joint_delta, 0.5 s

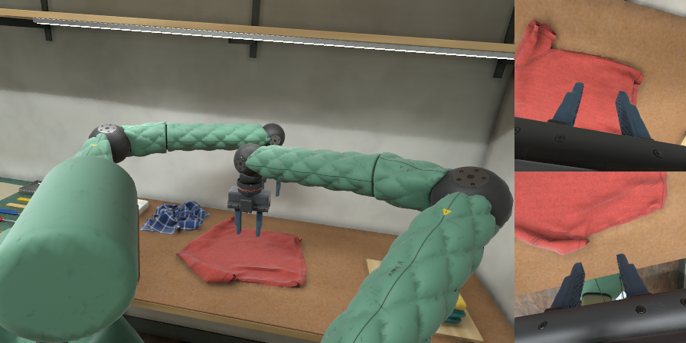R joints 119 20 -102 108 114 -83 63, 640 87 186, 1 -4 -100, 34 -94 4, 45. L joints 111 33 -103 82 103 -87 -114, 916 169 187, 10 -1 -99, 33 -94 4, 45. Torso joints 447. Base. Camera -99 -339 680, 82 46 -35, 51 -86 7

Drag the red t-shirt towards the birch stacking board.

R495590497526492487423500 L489430507425517468519500 B500500500
